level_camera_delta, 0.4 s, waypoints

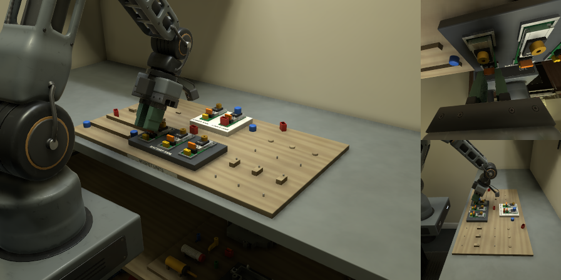R -146 359 844, -31 87 -38, 77 0 -63, 18. Base. Camera 426, -1 43 90, 100 2 0

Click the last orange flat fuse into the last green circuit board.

R499509499500500500491 B500500500
